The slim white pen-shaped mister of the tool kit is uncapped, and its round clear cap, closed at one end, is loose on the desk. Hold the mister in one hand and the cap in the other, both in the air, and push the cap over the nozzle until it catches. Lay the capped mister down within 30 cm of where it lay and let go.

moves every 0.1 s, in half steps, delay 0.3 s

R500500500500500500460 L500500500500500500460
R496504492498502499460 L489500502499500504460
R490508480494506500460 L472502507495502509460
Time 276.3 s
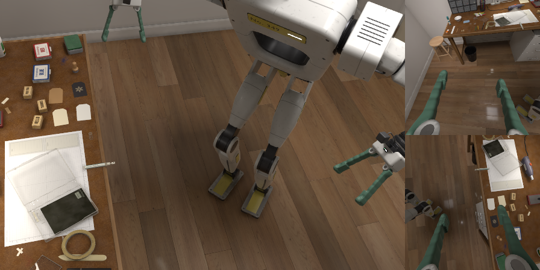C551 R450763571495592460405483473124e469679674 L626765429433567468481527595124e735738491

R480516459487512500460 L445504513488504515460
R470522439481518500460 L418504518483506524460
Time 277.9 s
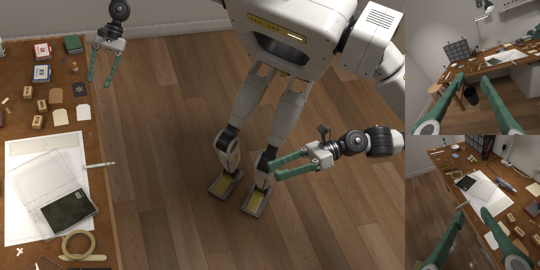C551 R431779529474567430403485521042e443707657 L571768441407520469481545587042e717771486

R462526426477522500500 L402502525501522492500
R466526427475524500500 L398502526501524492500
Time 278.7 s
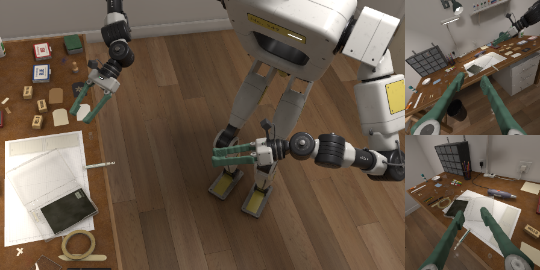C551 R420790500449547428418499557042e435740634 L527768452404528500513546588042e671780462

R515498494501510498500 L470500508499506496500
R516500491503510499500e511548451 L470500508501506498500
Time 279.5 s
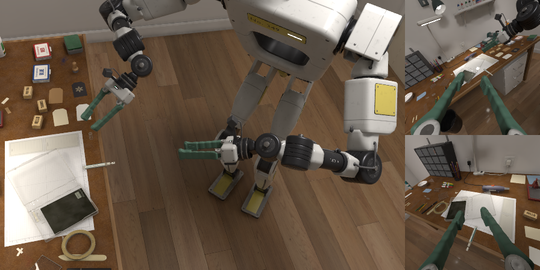C551 R429789494436549441432500573042e439763610 L506769457407533515530545584042e645775455

R498524518505512498500e604592445 L478500507501504498500
R500512513503512499500e578560459 L478500507501504498500
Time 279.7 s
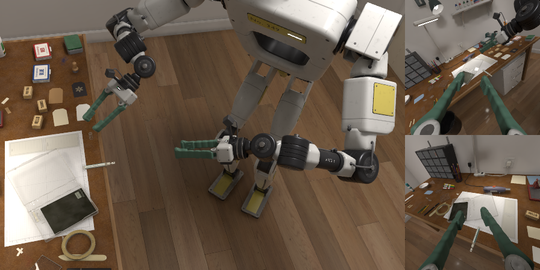C551 R431787492435549441433501574042e445774603 L503769458407534517532545583042e642774454

R508506503503510499500e558538467 L477500505498504499500
R510502497503510499500e548528470 L477500505498506499500
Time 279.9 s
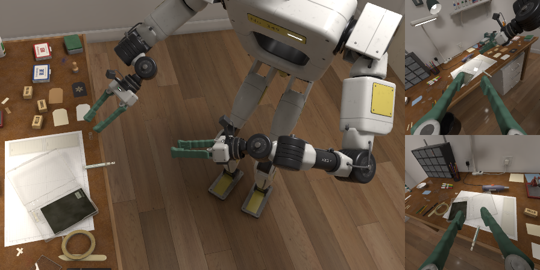C551 R431789493434550444436501577042e457788596 L501769458408534519534544583042e639773454

R512502496503510499500e544524471 L475500506501506498500
R520504492503516499500e548522460 L451502513501510496500
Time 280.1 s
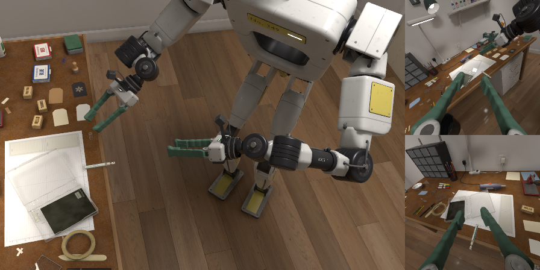C551 R431790494433551447439501579042e466795592 L498769459409535521535544582042e637772453

R532502488503526497500e548514447 L421500521499516496500
R529500489504524495500e530504455 L423502520498516493500
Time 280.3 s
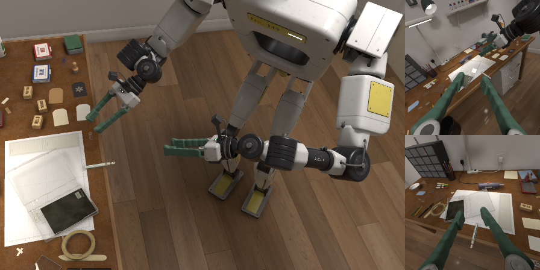C551 R432790494431553450442501581042e472798589 L495769459409535523538545581042e634770453

R522500493503516497500e511496474 L445502513499512496500
R511502498500508500500e502496488 L472500507
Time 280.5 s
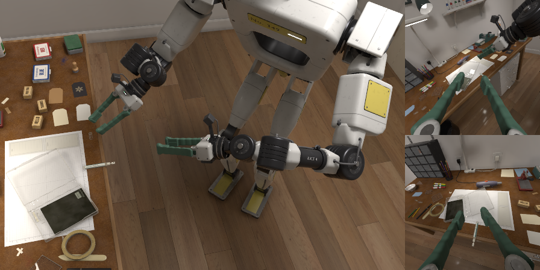C551 R435791493428554456448500585042e478800585 L489769461411536527542544580042e628768453

Re499498496
R503498499500500500500
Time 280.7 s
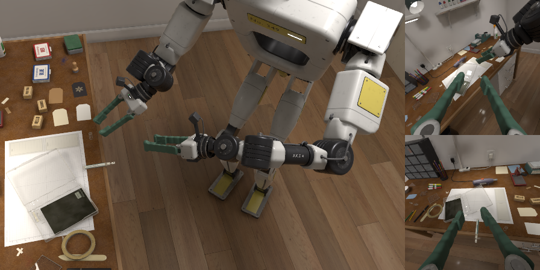C551 R437791492426556461454500589042e482801579 L482769463413538532547543577042e618762453

hold
hold
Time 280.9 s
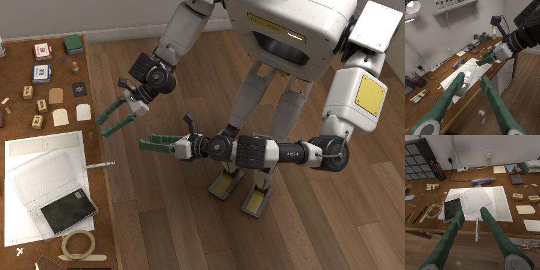C551 R439791491425556464457500590042e482801578 L478769463414538534549543576042e614760454

hold
R500506500e487502508 L500506500e501500496
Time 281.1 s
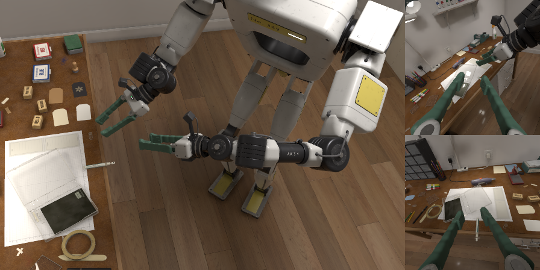C551 R439791491425556464457500590042e483801577 L478769464414539534549543576042e614760454

R500520500e478510516 L500520500e506506489
R500532500e478524516 L500532500501500498500e507516486
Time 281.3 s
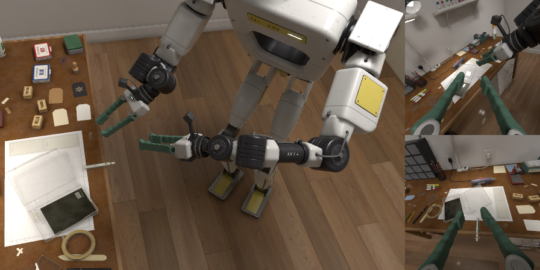C551 R439791491425556465457500590042e483801577 L478769463414539534549543576042e614760454

R500542500e478532514 L500540500e508524484
R499550502e475532517 L500550500e509532486
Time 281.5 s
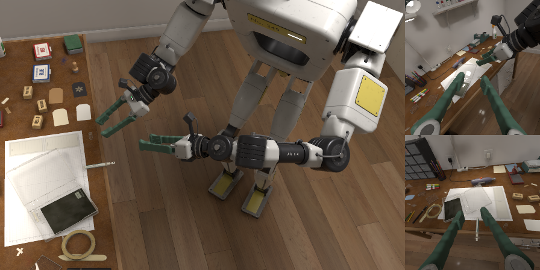C551 R439792491425556465457500590042e482801578 L478770463414539534549543576042e614760453

R500548500500500500500e478532516 L501548498e508534488
R500544500e484534509 L500544500e506534489
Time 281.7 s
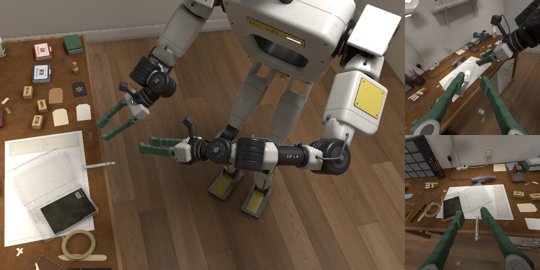C551 R439796491425556465457500590042e479803580 L478775464414539534549542576042e615761452

R500542500e489536507 L500542500e504534489
R500540500e490536505 L500540500e503534491
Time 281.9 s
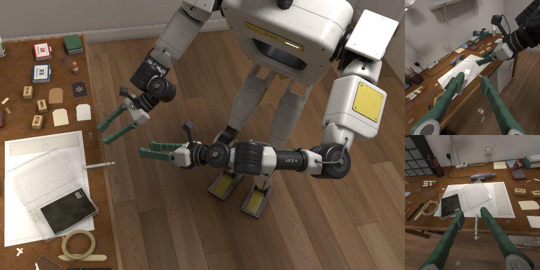C551 R439802492425556465457500590042e476807582 L478781463414539534549542576042e616765450

R498536499e493536502 L500536500e503534491
R500536500e493536502 L500536500e503534491
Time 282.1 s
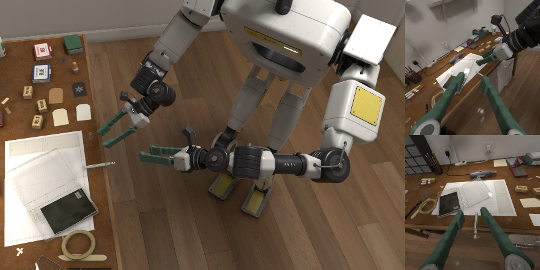C551 R439807491425556465457500590042e474811583 L478786464414539534549542576042e617769449

R500538500e492536504 L500536500e503534491
R500540500e490536503 L500540500e503534491
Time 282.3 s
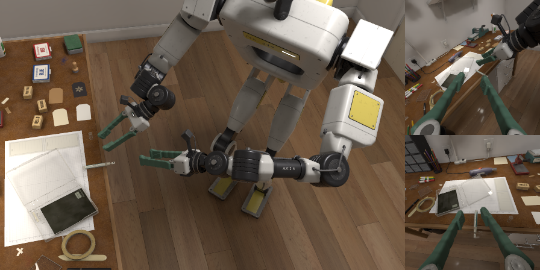C551 R439811491425556465457500590042e473815583 L478790463414539534549542576042e617773448

R500538500e491536501 L500538500e501534490
R500538500e490536503 L500536500e502534488
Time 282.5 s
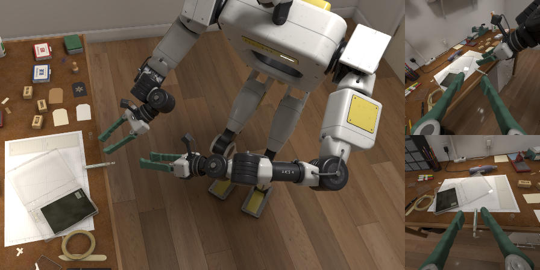C551 R439816491425556465457500590042e473819583 L478794463414539534549542576042e618776447

R501536498e489536502 L501536498e502534488
R499532497e492538499 L501534498e503532486
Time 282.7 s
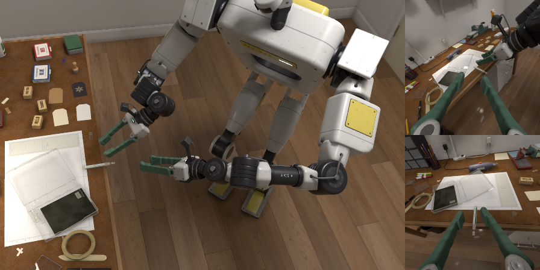C551 R439819491425556465457500590042e472823584 L478798463414539534549542576042e618780446

R498524499e498542495 L500524500e501526484
Re496526499 Le502512488
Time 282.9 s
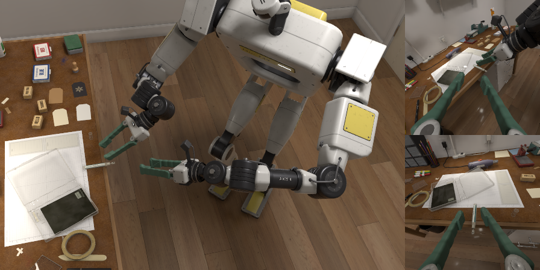C551 R439824491425556465457499590042e471827584 L478803463414539534549542576042e618784445

hold
L499496502499502502500
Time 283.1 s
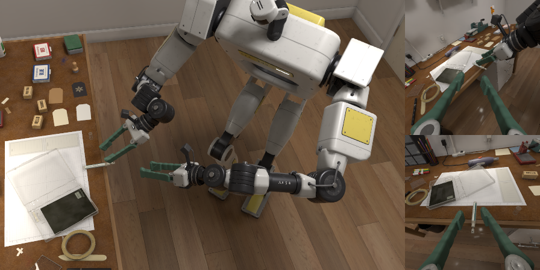C551 R439827491425556465457500590042e470831584 L479806463414539534549542576042e619788443

hold
R500502500 L500504500500500500500
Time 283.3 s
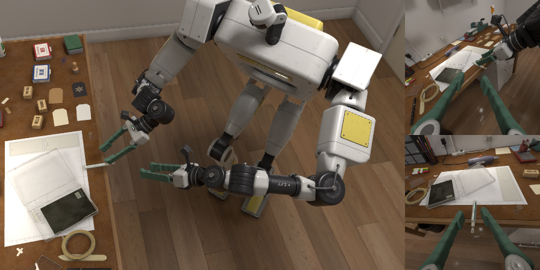C551 R439828491425556465457500590042e469835583 L478807463414539534549542576042e619790442

R500502500500500500485
R496506499
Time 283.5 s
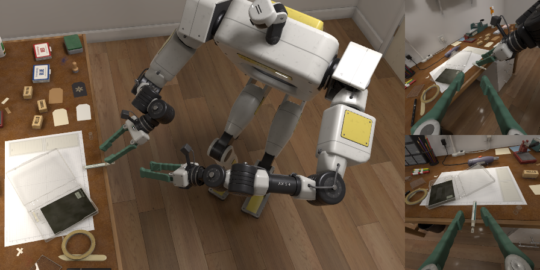C551 R439828491425556465457500590042e469834584 L478806464414539534549543576042e619789442

R491512497
R484522492
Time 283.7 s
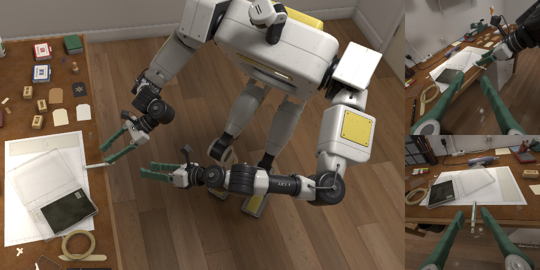C551 R439828491425556465457500590042e469834584 L478807463414539534549543576042e619789442

R479536488498502499500
R476538490
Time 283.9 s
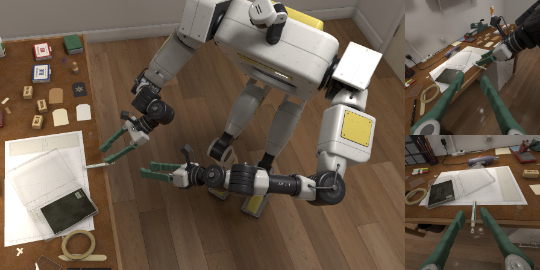C551 R439829491425556465457500590039e469834584 L478806463414539534549543576042e619789442

R479532493
R487522495
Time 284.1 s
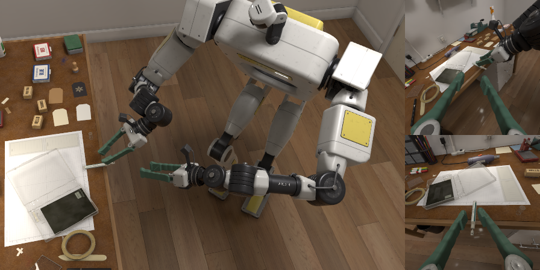C551 R436832490425556465458500591027e466833585 L478807463414539534549543576042e619789442

R492514497501500498489
R499508497
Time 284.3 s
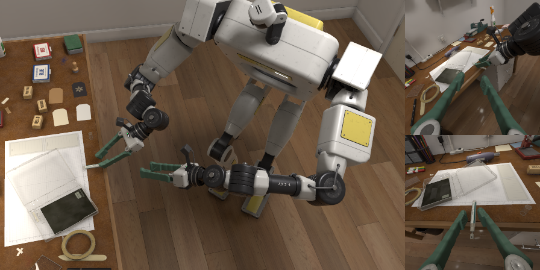C551 R434836489424555465458500591027e462830586 L478807463414539534549543576042e619789442

R501506498
R500504500
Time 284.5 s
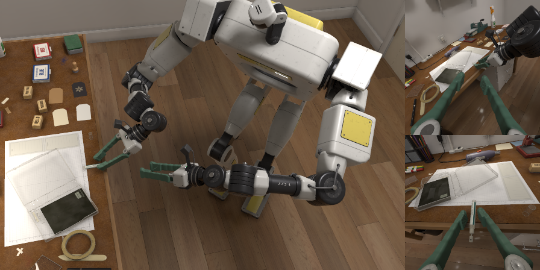C551 R432838488425556465458501591027e459828586 L478807463414539534549543576042e619789442

hold
R500500500500498500484
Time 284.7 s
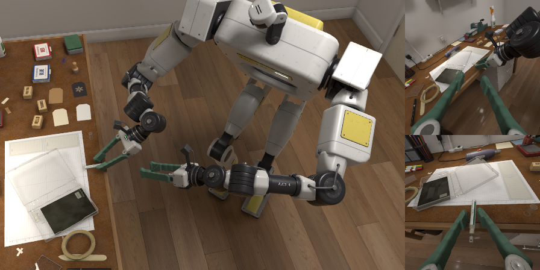C551 R432839488425556465459501591024e459828586 L478807463414539534549543576042e619789442

hold
hold
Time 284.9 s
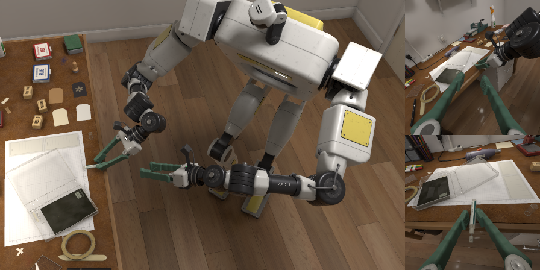C551 R432839488425556465458501591016e459827586 L478807463414539534549543576042e619789442

hold
hold
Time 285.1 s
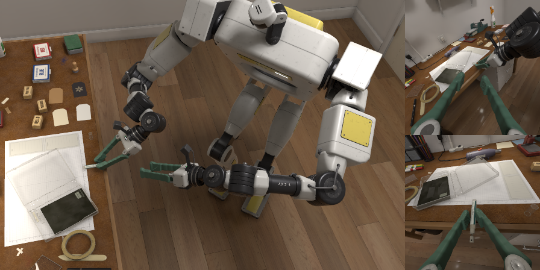C551 R432839488425556465458501591013e459827587 L478807463414539534549543576042e619789442

hold
R500488500
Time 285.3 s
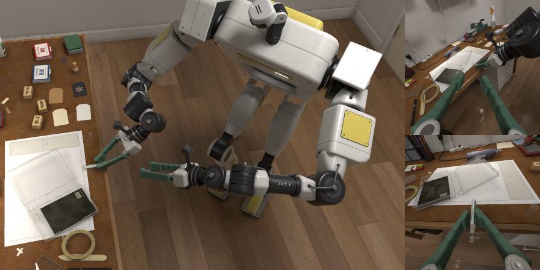C551 R432839488425556465458500591012e459827587 L478807463414539534549543576042e619789442

R500474500499496502500
R500466500501488504500
R501462498500480506500
R501468496500472506500
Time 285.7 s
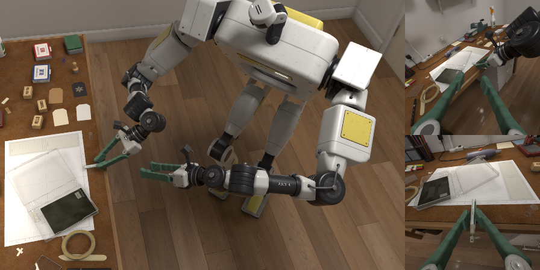C551 R432838488425556465458501591012e459828587 L478807463414539534549543576042e619789442

R501480496499468508500
R501488496498472506500
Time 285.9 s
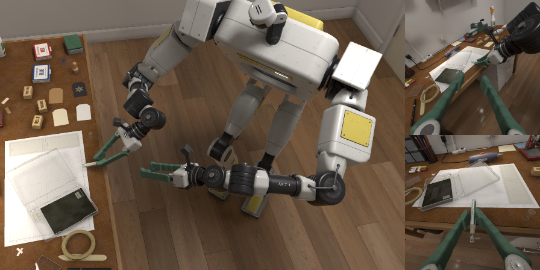C551 R432835488426555463455500589012e460828587 L478807463414539534549543576042e619789442

R502488494499476504500
R505492491501478504500
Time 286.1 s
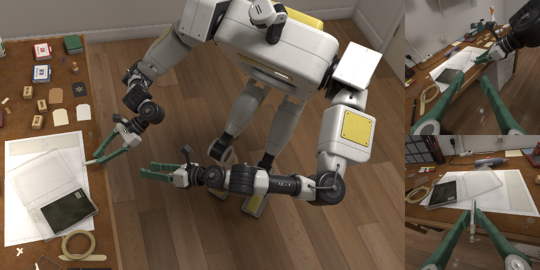C551 R432831488428554456448499585011e459828591 L478807463414539534549543576042e619789442

R505494493501480504500
R504498495502482501500
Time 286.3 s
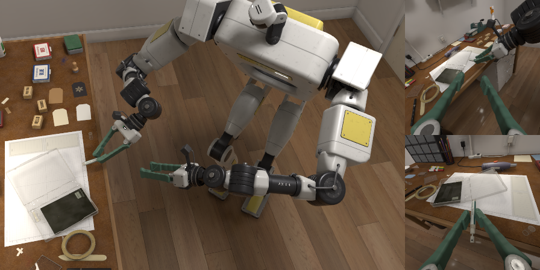C551 R433829487433551446436497577011e452821596 L478807463414539534549543576042e619789442

R499500504500486500500e455400537
R495500507500488500500e462410537
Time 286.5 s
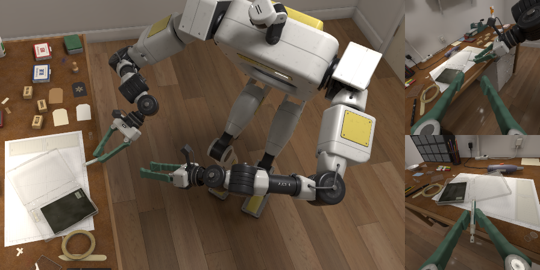C551 R433828487435549442432496573011e443812598 L478807463414539534549543576042e619789442

R496498505500488500500e475432536
R499496502499486502500
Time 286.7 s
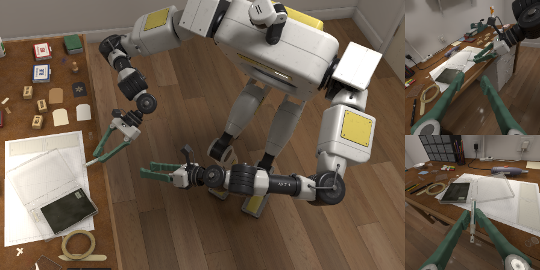C551 R434827486439549437426494567011e436800601 L478807463414539534549543576042e619789442

R500490500499480504500
R503486499500470506500
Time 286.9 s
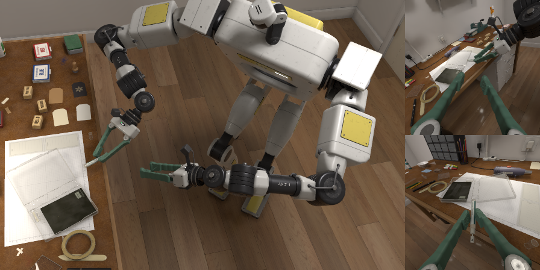C551 R433827486442549435423494564011e431790605 L478807463414539534549543576042e619789442

R503482497499464508500e498458554
R503484497497464509500e499458551
